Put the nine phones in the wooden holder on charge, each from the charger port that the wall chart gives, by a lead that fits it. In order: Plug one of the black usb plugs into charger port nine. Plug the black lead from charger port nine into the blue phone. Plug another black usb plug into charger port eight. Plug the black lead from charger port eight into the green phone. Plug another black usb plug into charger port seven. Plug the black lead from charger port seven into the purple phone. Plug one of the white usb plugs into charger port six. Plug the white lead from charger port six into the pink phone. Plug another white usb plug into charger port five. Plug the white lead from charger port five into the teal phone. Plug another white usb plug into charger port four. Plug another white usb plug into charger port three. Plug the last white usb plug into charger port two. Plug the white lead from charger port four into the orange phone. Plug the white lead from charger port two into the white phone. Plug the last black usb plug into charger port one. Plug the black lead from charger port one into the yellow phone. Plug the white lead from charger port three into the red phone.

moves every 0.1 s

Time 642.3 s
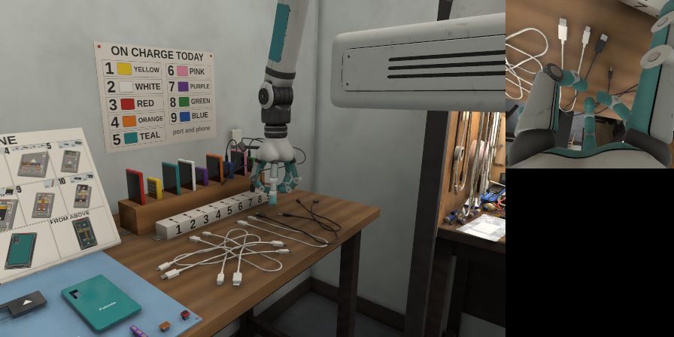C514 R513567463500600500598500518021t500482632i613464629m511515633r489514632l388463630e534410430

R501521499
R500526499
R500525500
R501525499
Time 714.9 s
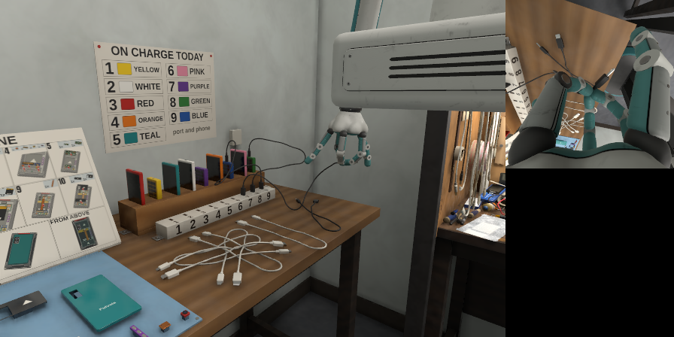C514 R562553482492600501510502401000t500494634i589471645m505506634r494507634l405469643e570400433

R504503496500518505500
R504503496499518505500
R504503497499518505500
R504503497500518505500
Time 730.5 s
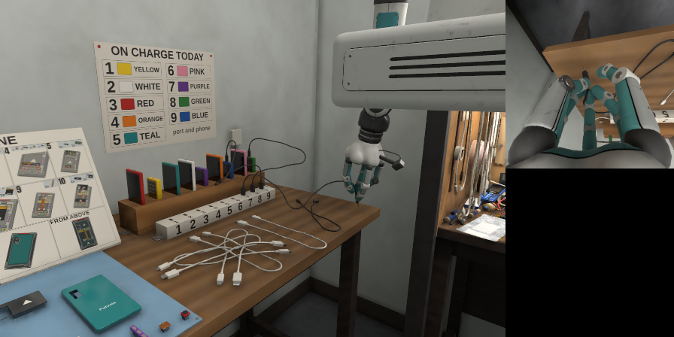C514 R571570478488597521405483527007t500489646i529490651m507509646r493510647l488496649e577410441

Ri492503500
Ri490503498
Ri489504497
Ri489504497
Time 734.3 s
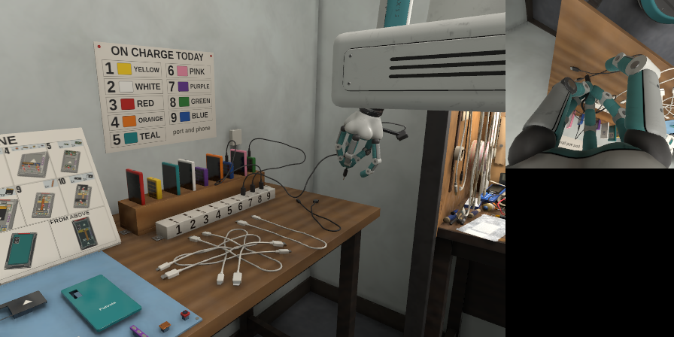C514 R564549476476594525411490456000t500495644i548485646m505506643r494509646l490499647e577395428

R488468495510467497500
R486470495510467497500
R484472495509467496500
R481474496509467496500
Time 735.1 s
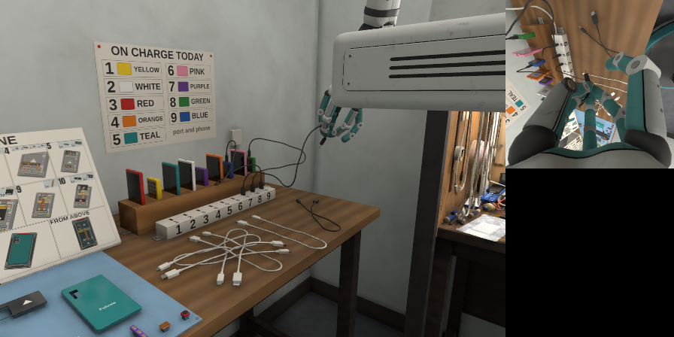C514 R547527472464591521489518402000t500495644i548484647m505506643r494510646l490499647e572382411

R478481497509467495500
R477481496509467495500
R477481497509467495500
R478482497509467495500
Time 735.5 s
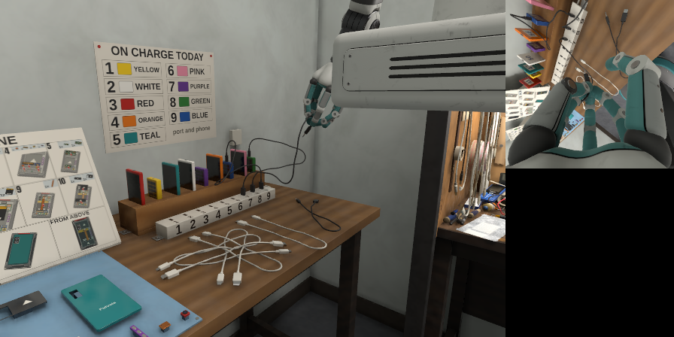C514 R537519471463592515538530413000t500495644i548484647m504506643r494510646l490499647e569379405

R478482497510467495500
R477482496510467495500
R477482497509468495500
R477484499509468494500
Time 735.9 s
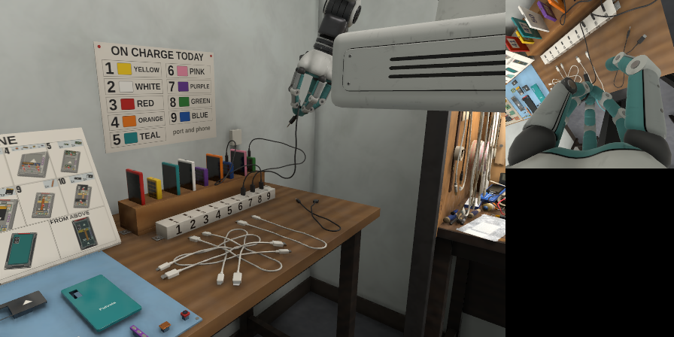C514 R527512470465593510576535446000t500495644i548484647m504506643r494510646l490499647e566377400

R476486500509467494500
R474489501508467494500
R474492503508467493500
R473495505508467493500r508489492
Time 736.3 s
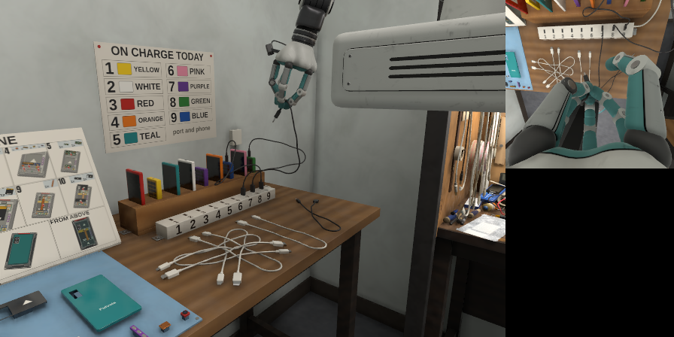C514 R518509471470595506594531488000t500495643i548484647m504506643r493510646l490499647e562377399

R473497506508468493500
R473499507507468492500
R472499508507468492500
R472500508507467492500
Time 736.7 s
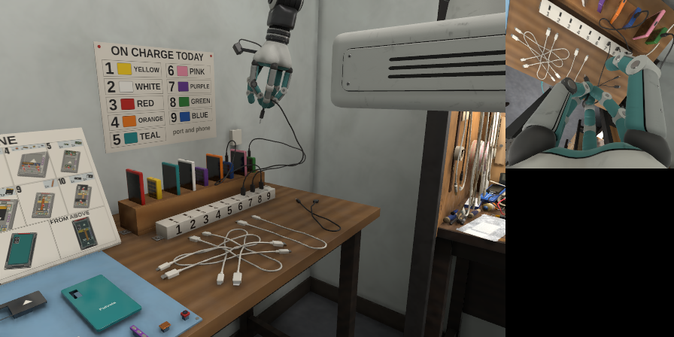C514 R504508475480598504589516542000t500495643i548484647m504506643r493510646l490499647e555380403

R472500507508467491500
R472501507508468490500
R471501508508468490500m493489491
R471502508508468490500
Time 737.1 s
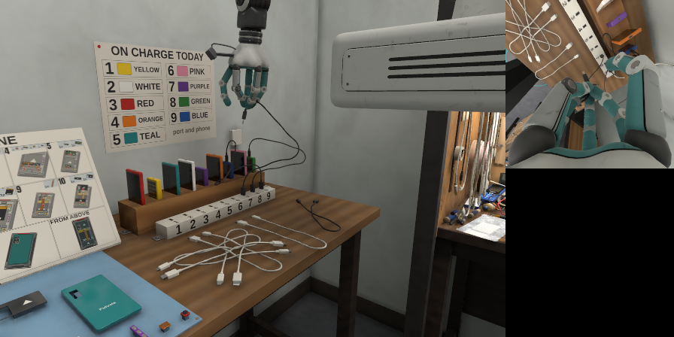C514 R492509478493599509559498580000t500495643i548484647m504506643r493510646l490499647e546385407

R470503509507470490500
R464510513505479493500
R457519518504488497500t500513491
R457530522
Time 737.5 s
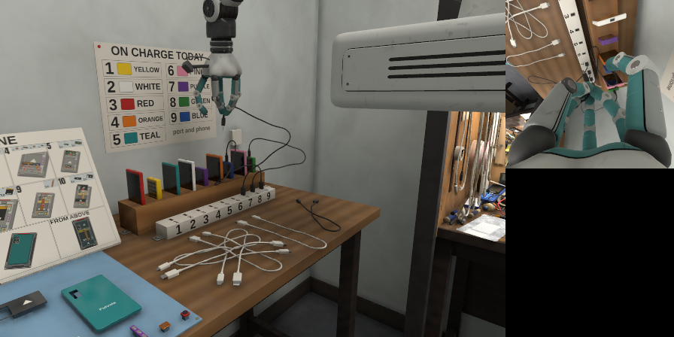C514 R475515485499599514534487593000t500495643i548484647m504506643r493510646l490499647e534393412

R459537524
R463541524
R468542521
R479540514500501501500
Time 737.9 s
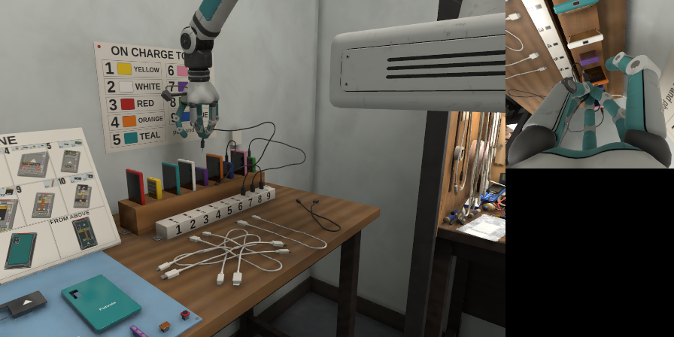C514 R460533495499599514534487593000t500495643i548484647m504506643r493510646l490499647e521414423

R490533507
R498519502500501501500
hold
hold
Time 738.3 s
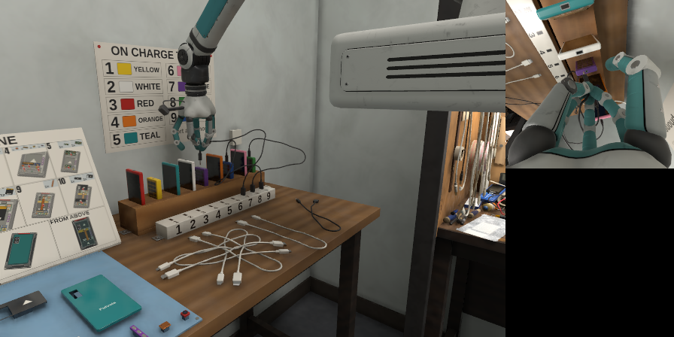C514 R458540496499599514535488593000t500495643i548484647m504506643r493510646l490499647e518422425

hold
R501499500500500500500
hold
hold
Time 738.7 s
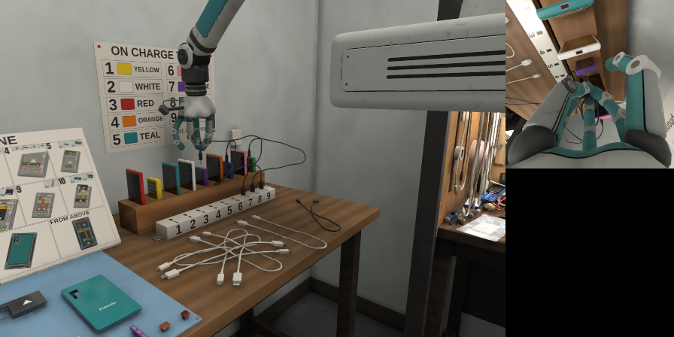C514 R458540496499599514535488593000t500495643i548484647m504506643r493510646l490499647e518422425

hold
hold
R502499500
hold
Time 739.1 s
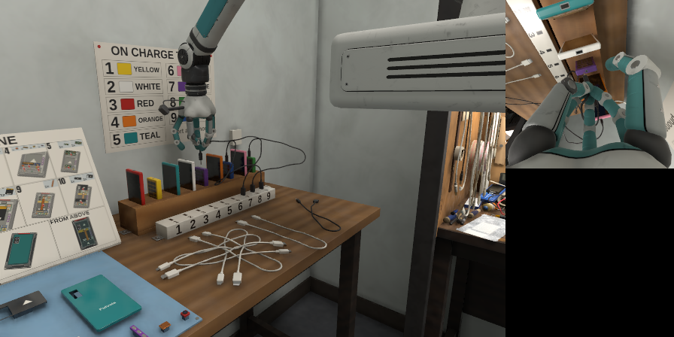C514 R458540496499599514535488593000t500495643i548484647m504506643r493510646l490499647e518422425

hold
hold
hold
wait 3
R503501501502498503500
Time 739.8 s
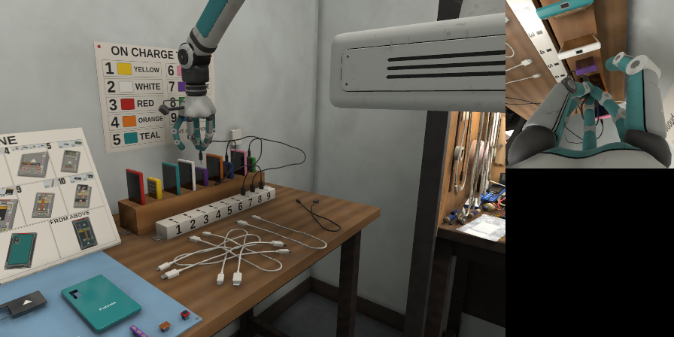C514 R459540496499599514535488593000t500495643i548484647m504506643r493510646l490499647e518422426

R504504501505496505500
R506505501506495507500
R505505501506494507500
hold
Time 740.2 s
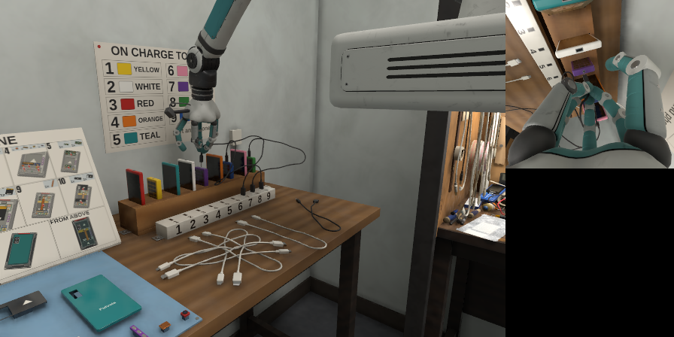C514 R460542497489597521530483594000t500495643i548484647m504506643r493510646l490499647e520418425

R502501500502499502500
hold
R501499500500500500500
hold
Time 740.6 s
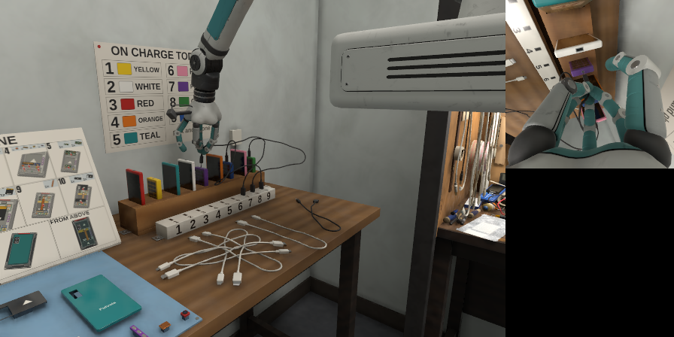C514 R460543497487597522529482594000t500495643i548484647m504506643r493510646l490499647e521417425

hold
hold
R502500501
R503500502
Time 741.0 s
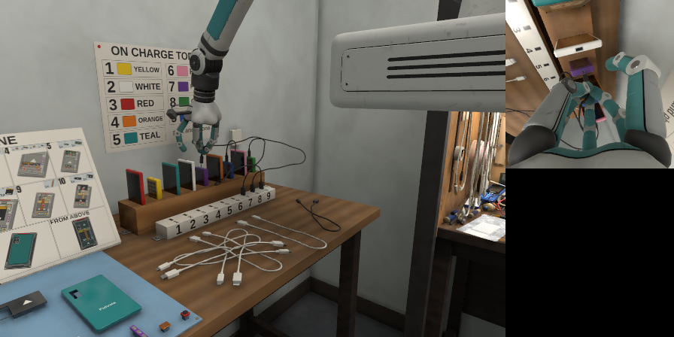C514 R460543497488597522529482594000t500495643i548484647m504506643r493510646l490499647e521417425

R504501502
R503502502
R502503501
R502503501
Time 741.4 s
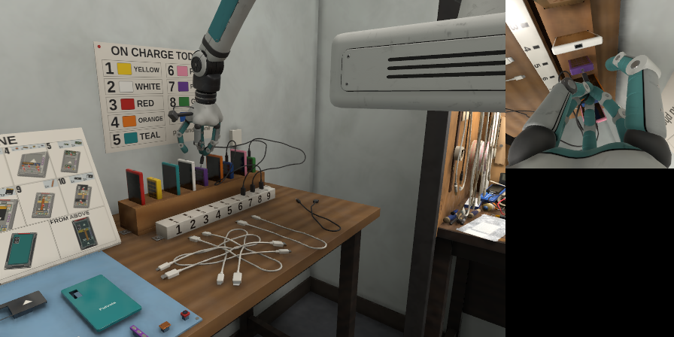C514 R461544498488597522529482594000t500495643i548484647m504506643r493510646l490499647e521418426

R502503501
R502504500
R500505498
R498506495
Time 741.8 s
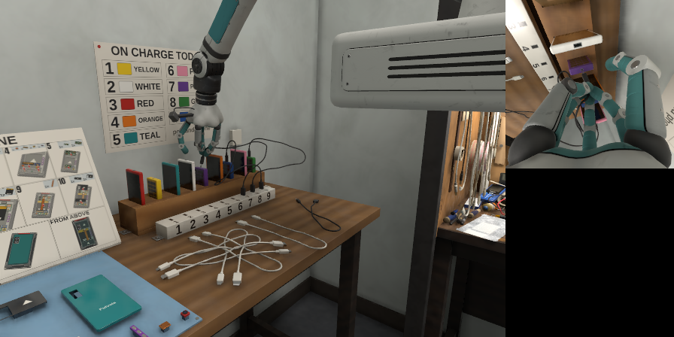C514 R461545499487597523529482594000t500496643i548484647m504507643r493510646l491499647e521419426

R497507492
R497508491m493489491
R498509492
R500510493
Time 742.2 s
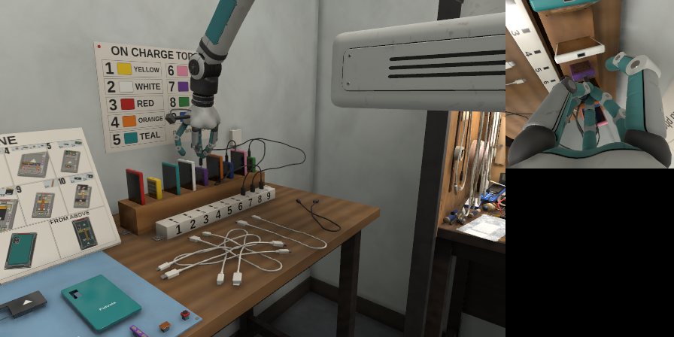C514 R459546496487597523529482594000t500496643i548484647m504507642r493510646l491498647e520419425

R503509498t500513491
R505509501t500514491
R503510503t500513491
R500511502t500518487r508489492l514503491
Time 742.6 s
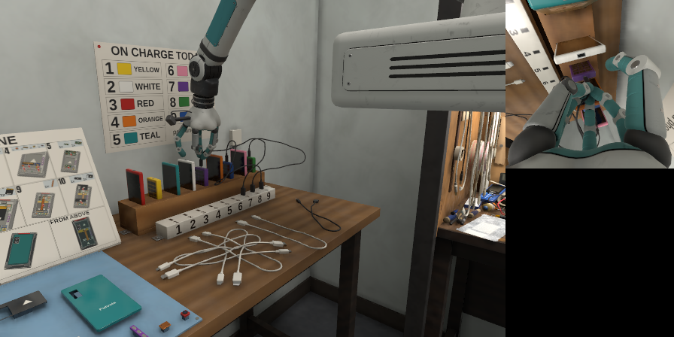C514 R459547497488597523529482594000t500496643i548484647m503507642r493510646l491498647e519420426

R499512498t500519487
R500510496
R503511497m494489492
R504512500r508488492
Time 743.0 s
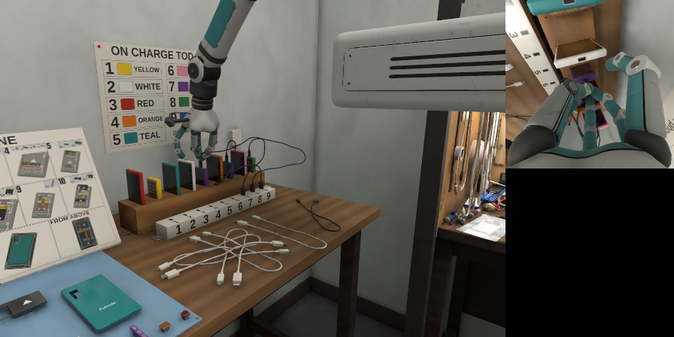C514 R458548496487596523529481594001t500498643i548484647m503509643r493512646l492499646e519421426

R504512500
Rr507488492
R503507500m495488492
R503503500
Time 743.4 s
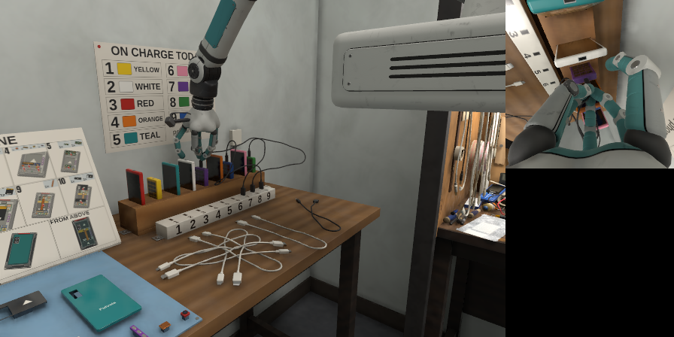C514 R459548496487597523529481594001t500499642i548484647m503509643r493513646l492500646e519421426

R503501500r507488492
R503501500
R503501500
hold
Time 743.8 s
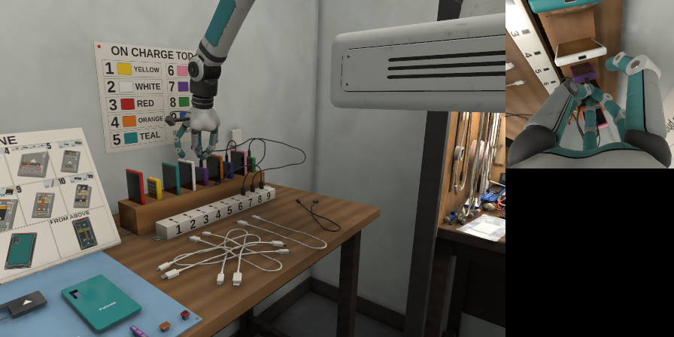C514 R459547496488597522529482594001t500499642i548484647m503509643r493513646l490500647e519420425

hold
Rt500498501m507505504r495504501l497495500
Rt500492499m506504500r494505501l495495501
Rt500491500l495495501
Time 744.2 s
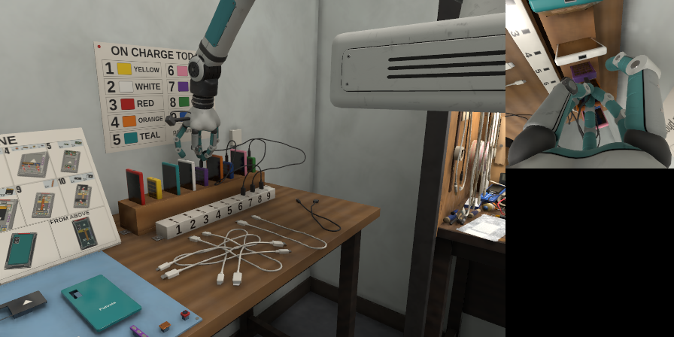C514 R459547496488597522529482594008t500496642i548484647m507511643r489516646l486497647e519420425

Rt500491500m505504500l494496500
Rt500488501m506507501l494498500
Rt500487502m506508502l494498500
Rt500485503m506508503l496499499
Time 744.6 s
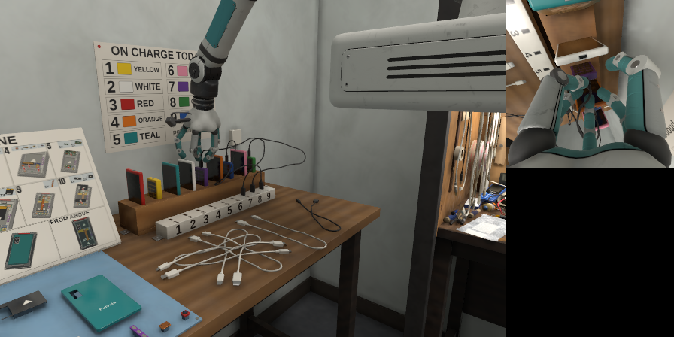C514 R459548496488597522529482594024t500483643i548484647m512517644r487518647l481494647e519420426

Rt500483504m507509503
Rt500484503m507509502
hold
hold
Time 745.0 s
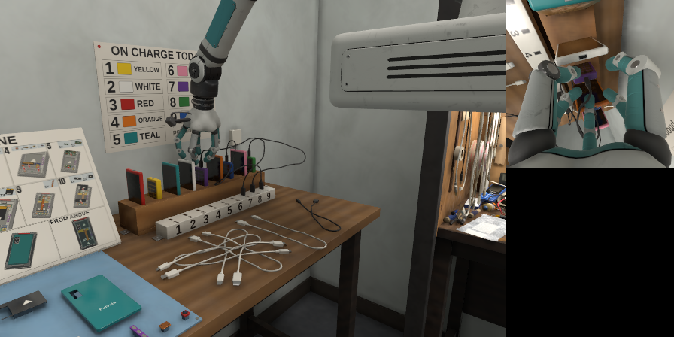C514 R459548496488597522529482594045t500464647i548484647m520527646r487518647l479493646e519420426

R498491498
R494482495
R494473493
R498470490
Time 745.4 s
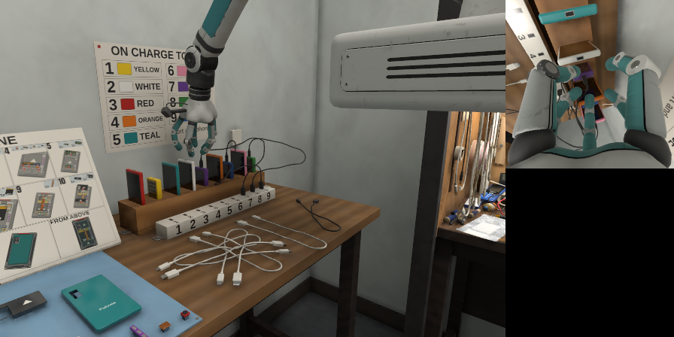C514 R457540494488597522529482594047t500463647i548484647m521528646r487518647l479493646e520416423

R506468487496500498500
R514471484492500495500
R517477485490500494500
R515484488491500495500
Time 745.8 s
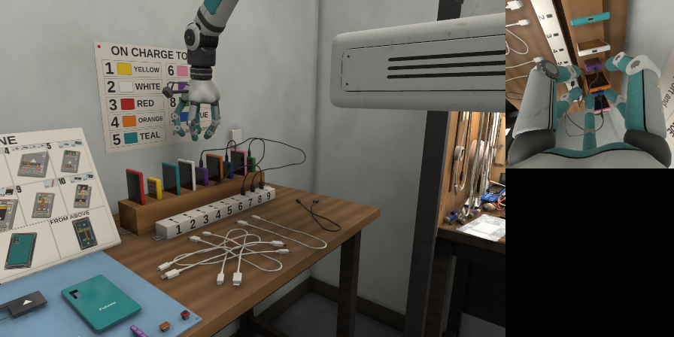C514 R462529488494599512528490595047t500463647i548484647m521528646r487518647l479493646e523408420

R509492493
hold
hold
R501499500
R504498497t500495498i526491501m504506498r502498491l470490507
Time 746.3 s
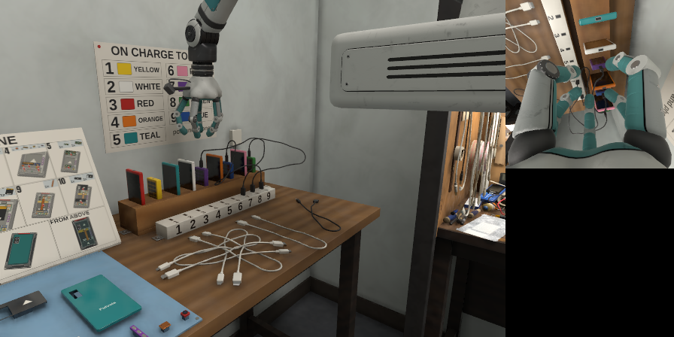C514 R463528486495599509528492596047t500463647i548484647m521528646r487518647l479493646e524407419

R513496484499500500500t500498494i564479482m502503494r503497486l411471485
R524493469499501500500t500503490m500500490l412471481
R533492459499507501500t500508488i541487481m496495488
R537495455498513501500t500510491m495493491
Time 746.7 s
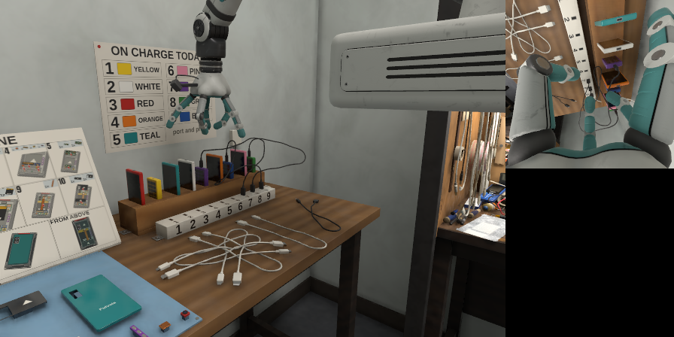C514 R471526475495599509532493594042t500465637i608465632m521528637r490514633l395466636e529397413

R539506458497516500500t500509495m494492495
R539518463496517500500m494491499
R539529469496518499500t500504500m493491500
R538536474496519498500t500505500m497496500
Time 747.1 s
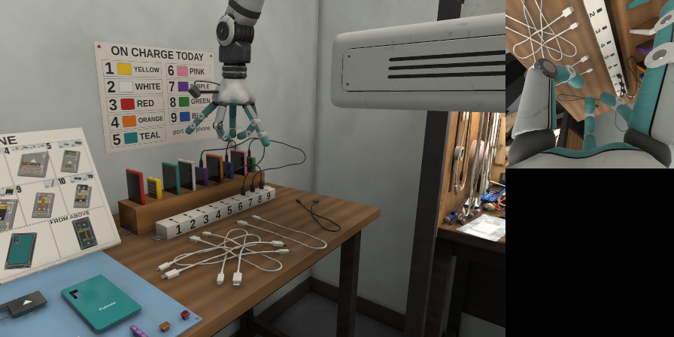C514 R487532459496600505555498584029t500474632i613463629m514519633r490515633l388463629e534391408

R536542478495519498500t500506500m497496500
R532544481496519498500t500505500
R526548487497518498500t500505500
R519549492498516499500t500502498i499500501m498497498r501498498l501500501
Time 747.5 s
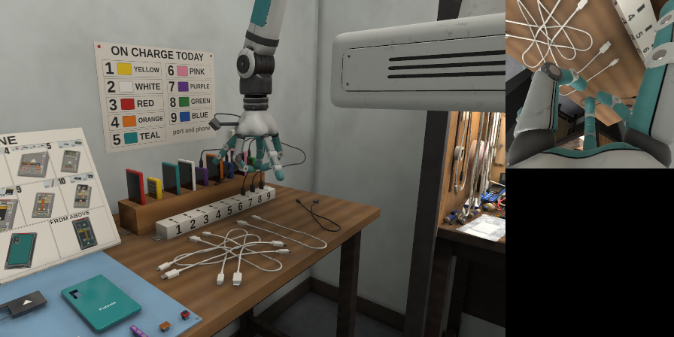C514 R501552450500600500576500565022t500480633i613463629m511515633r490515633l388463629e531398416

R512544497499510500500t500501500i500499500m499499500r499500500l499500500
R507534499t500501500i501500500
R503518500501500501500r499501501
R501505500
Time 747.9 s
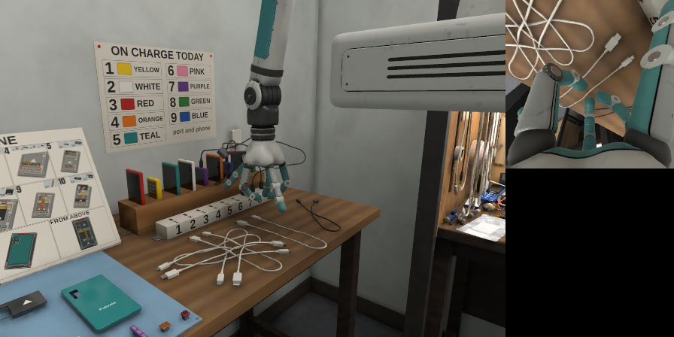C514 R504567449500600499581500558020t500482632i613463629m510514633r489514633l388464630e527408423

R501499500501500500500
hold
hold
hold
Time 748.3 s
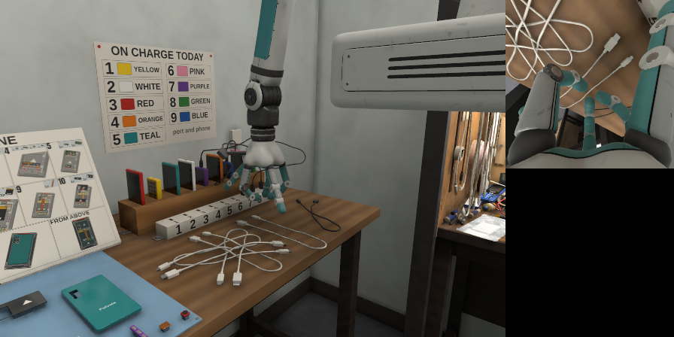C514 R504567450500600500581500558020t500482632i612464630m510514633r489514633l388464630e526408423

hold
R501510500
R501521500
R501526500
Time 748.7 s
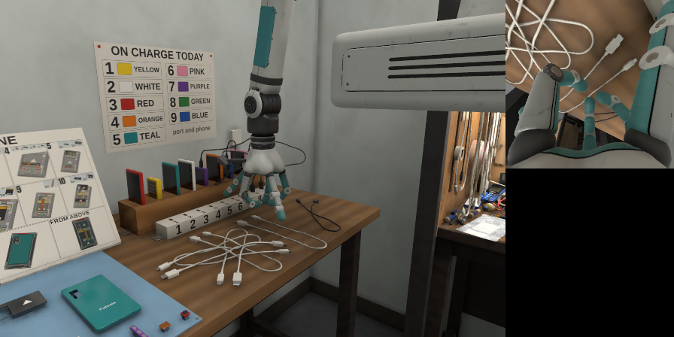C514 R504573450500600500581500558020t500482632i612464630m510514633r489514633l388464630e525412425

R501525500
R502525500
R502524500
R501521500
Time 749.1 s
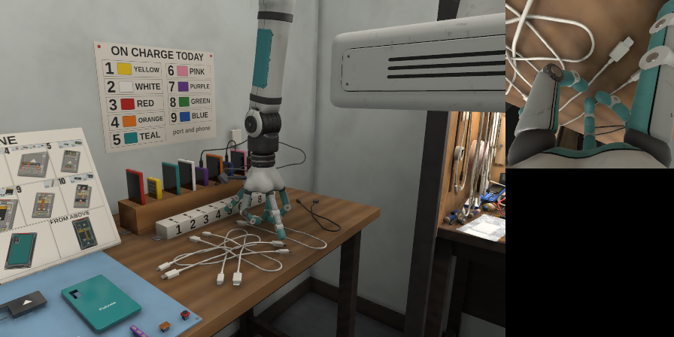C514 R504584450500600500581500558020t500482632i612464630m510514633r489514633l388464630e522422429

R501516499
R501511499
R501507500
R501504500
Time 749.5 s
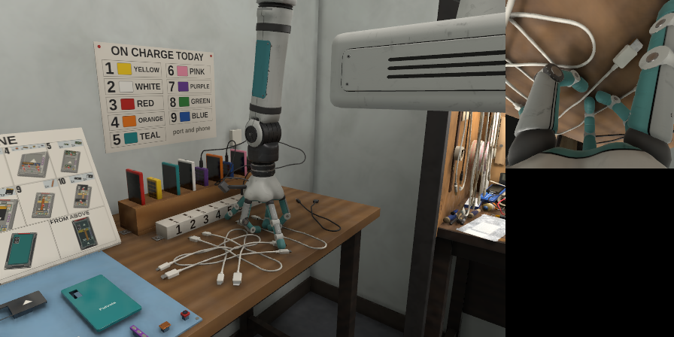C514 R504588450500600500581500558020t500482632i612464630m510514633r489514633l388464630e520427430

hold
Rm501500500
hold
Rt500501500m499499500r501499500
Rt500505500m497496500r503496500
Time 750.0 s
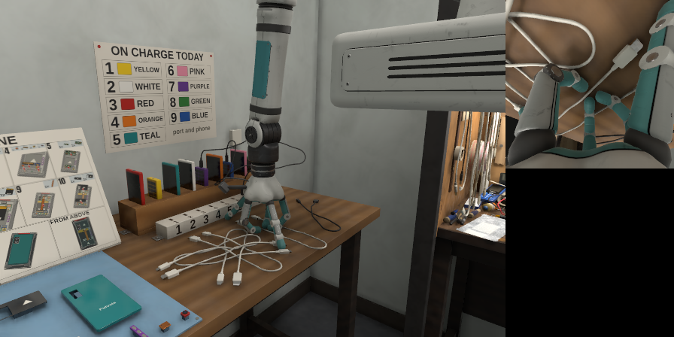C514 R504588450500600500581500558019t500482632i612464630m510514632r489514632l388464630e520427430

hold
Rt500504500m497496500r503496500
Rt500504500m497496500r503497500
Rt500504500m497496500r503497500
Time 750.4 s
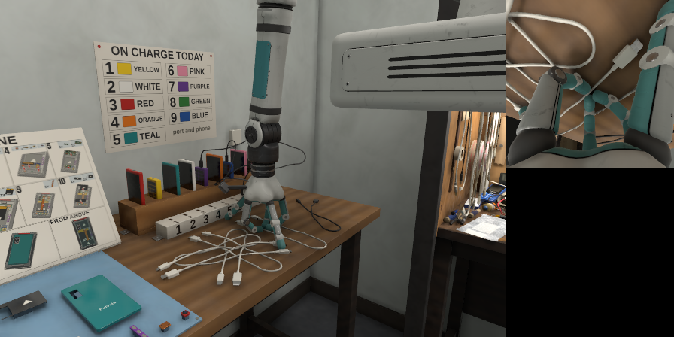C514 R504588450500600500581500558008t500488632i612464630m507510632r492510632l388464630e520427430

Rt500504500r503497500
Rt500504500m497496500r503497500
Rt500504500m496496501r504496500
Rt500504500m496496502r504496501
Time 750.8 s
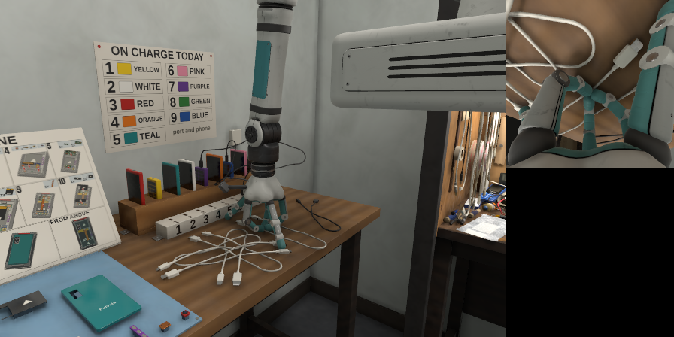C514 R504588450500600500581500558001t500492633i612464630m506506633r493507633l388464630e520427430

Rt500505500m495495501r505495502
Rt500501499m497499499r506495500
Rt500505496i500500499m495496497r505496496l499500499
Rt500512489i498500502m491490491r509491490l502500501
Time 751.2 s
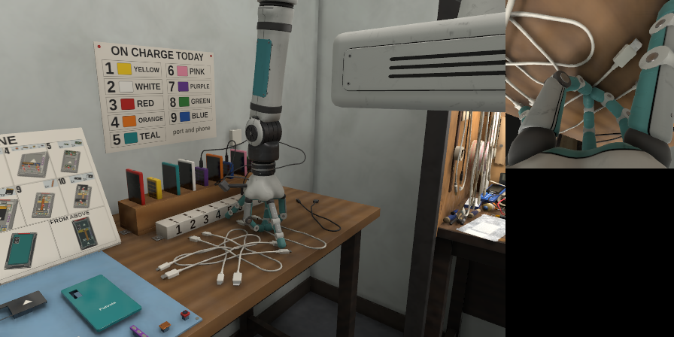C514 R504588450500600500581500558000t500492635i612464630m505504635r494505635l388464631e520426430

Rt500518484i495501504m488486487r511487485l505501504
Rt500519482i494502505m487485485r512486484l506502505
Ri493502505l505502504
Ri494502505l504502503
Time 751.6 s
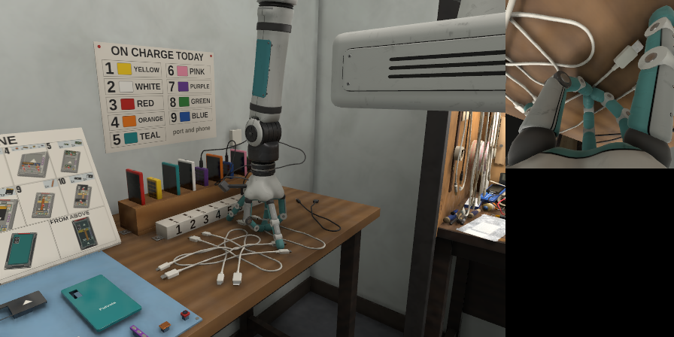C514 R504588450500600500581500558000t500493634i606466636m505504635r494505635l395466636e520427430

Ri494502505l504501503
Ri494502504l504501503
Ri495502504
hold
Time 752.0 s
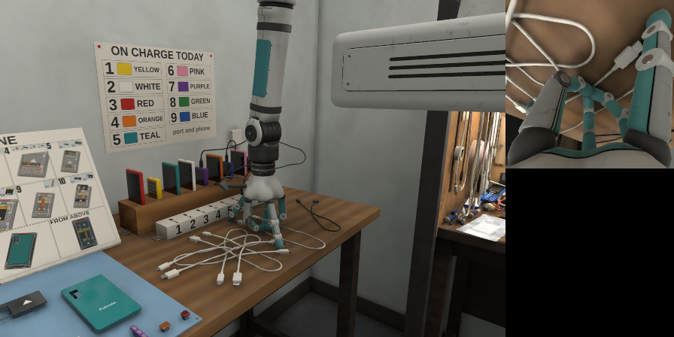C514 R504588450500600500581500558000t500493634i604467637m505504635r494505635l396467637e520426430

Ri494502504l504501503
Ri495501503
hold
R501501499i494502504
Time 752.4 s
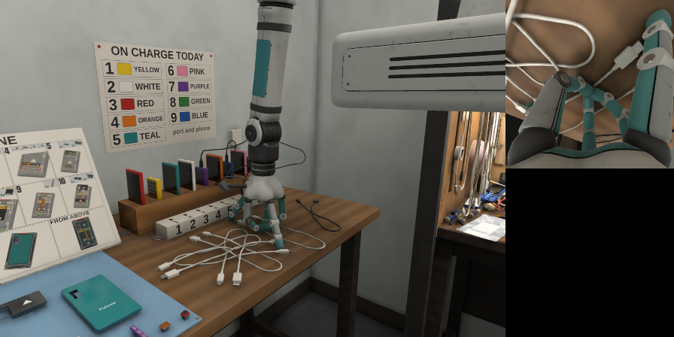C514 R504588450500600500581500558000t500493634i604467637m505504635r494505635l396467637e521426430

R501496499
R501489499i493502504
R502482499i493502504
R501480500i494501504
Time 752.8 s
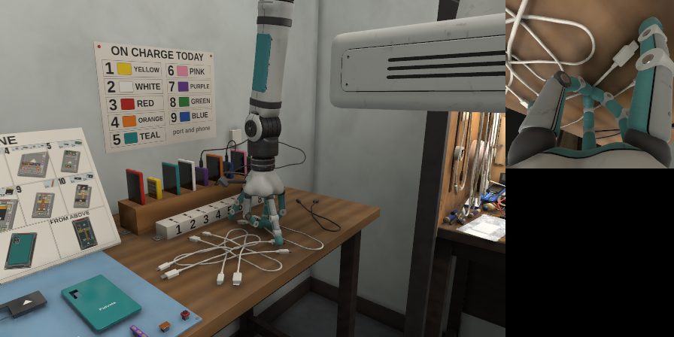C514 R504584450500600500581500558000t500493635i597469641m505504636r494505635l400468640e521423429

R501487500i493502504
R501495500
Ri498501501
Ri499500500
